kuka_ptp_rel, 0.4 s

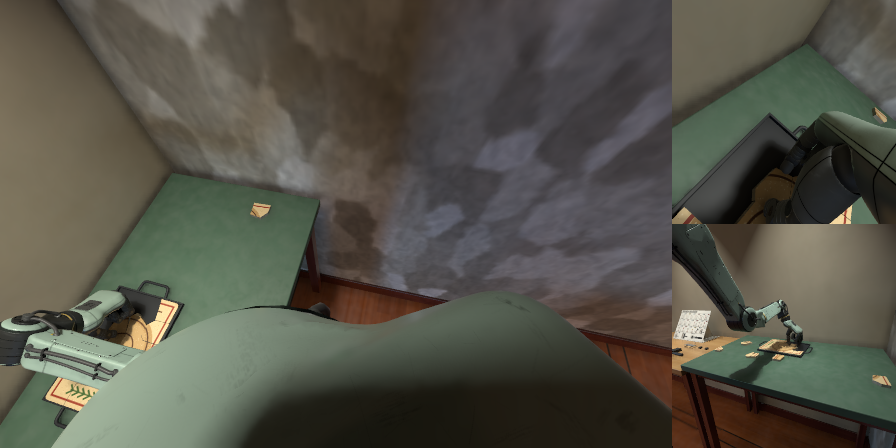R joints -38 28 72 -28 -96 81, 602 297 30, -10 11 -99, 68 -72 -15, 22, tips 20 29 148, 20 85 149, 8 54 76, -14 52 68. Torso joints 744. Base. Camera 84 -43 849, 41 -33 -85, -62 -78 0

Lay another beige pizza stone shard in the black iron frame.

PTP_REL {A1 0.04, A2 -0.03, A3 0.63, A4 -0.02, A5 -0.50, A6 -0.32}
GRIP(28.4)
SET_thumb({thumb_x 1.2, thumb_y -10.8, thumb_z 2.4})
SET_index({index_x -0.8, index_y 9.7, index_z 1.4})
